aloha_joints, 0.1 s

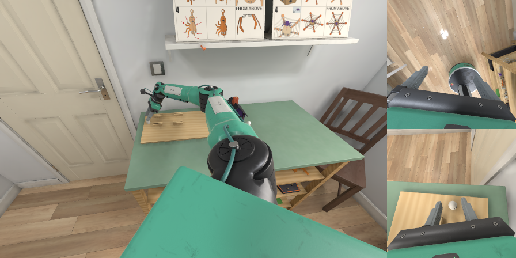R joints 67 63 -75 49 -60 65 -74, 685 -625 62, 39 42 -82, 74 -68 0, 45. L joints 113 54 -100 95 -76 98 -140, 598 343 321, 0 0 -100, 0 -100 0, 110. Torso joints 642. Base. Head -64 41. Camera 92 -77 621, 32 -68 -66, -90 -44 0
[1.969, 0.951, -1.740, 1.649, -1.329, 1.708, -2.445, 1.00, 1.163, 1.097, -1.302, 0.848, -1.045, 1.138, -1.289, 0.41, 0.642, 0.000, 0.000, 0.000, -1.120, 0.721]

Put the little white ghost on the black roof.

[1.969, 0.951, -1.739, 1.650, -1.329, 1.708, -2.445, 1.00, 1.131, 1.076, -1.296, 0.815, -1.032, 1.120, -1.322, 0.41, 0.642, 0.000, 0.000, 0.000, -1.120, 0.721]
